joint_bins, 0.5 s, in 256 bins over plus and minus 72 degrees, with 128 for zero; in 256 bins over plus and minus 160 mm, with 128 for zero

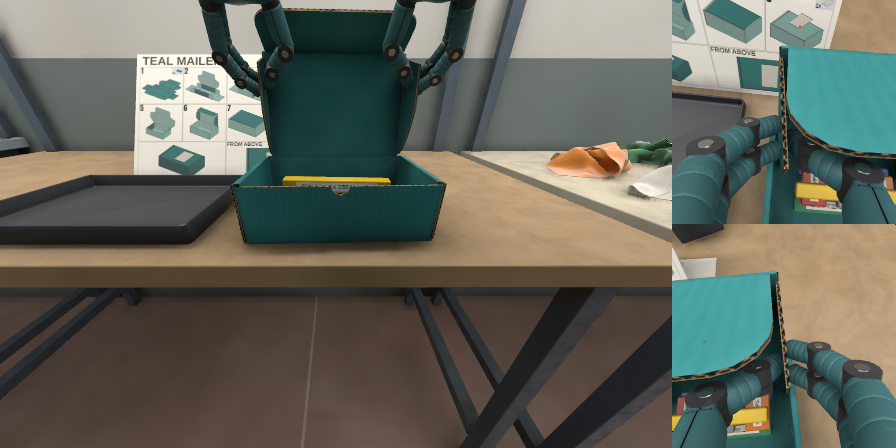R joints 96 52 -48 115 -125 103 -17, 572 -111 997, 60 -3 -80, -2 -100 2, 0, tips 0 -7 145, 12 8 146, -12 8 147. L joints 126 61 -87 117 -112 79 1, 566 105 994, 61 4 -79, 6 -100 0, 0, tips 0 7 145, 12 -9 147, -12 -7 146. Torso joints 407. Base. Head 0 28. Camera 190 0 962, 88 0 -47, 0 -100 0

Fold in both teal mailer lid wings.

137 124 118 122 130 128 138 1 128 128 128 128 127 127 128 128 128 130 120 128 122 129 133 134 0 128 128 128 128 129 127 128 128 128 128 128 128 128 128 128
